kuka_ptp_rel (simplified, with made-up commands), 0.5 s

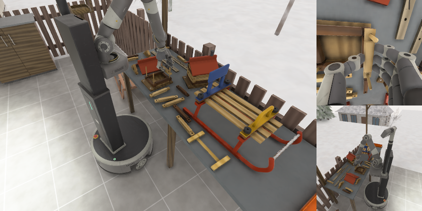R joints 36 29 19 134 -51 11 36, 473 -131 110, 20 -4 -98, 96 -19 20, 18, tips 0 -22 175, 30 20 177, 0 19 177, -30 19 177. Torso joints 791. Base. Camera -408 -986 867, 49 53 -69, 72 -69 -2

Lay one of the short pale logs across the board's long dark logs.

PTP_REL {A1 -10.26, A2 4.81, A3 -11.14, A4 -1.23, A5 -1.71, A6 -7.47, A7 6.99}
GRIP(3.0)
